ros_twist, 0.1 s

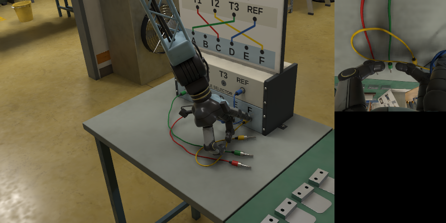R 795 -266 30, 24 -29 -93, 89 44 9, 24, tips 0 -25 158, 30 124 158, 0 23 160, -30 125 157. Camera 190 -979 735, 43 74 -52, 83 -55 -10

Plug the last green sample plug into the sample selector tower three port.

twist: {linear: {x: -0.001, y: -0.008, z: -0.023}, angular: {x: -0.01, y: 0.04, z: -0.01}}
gripper: {position: 0.024}
thumb: {thumb_x: 0.000, thumb_y: 0.000, thumb_z: 0.000}
index: {index_x: 0.000, index_y: 0.000, index_z: 0.000}
middle: {middle_x: 0.000, middle_y: 0.000, middle_z: 0.000}
ring: {ring_x: 0.000, ring_y: 0.000, ring_z: 0.000}
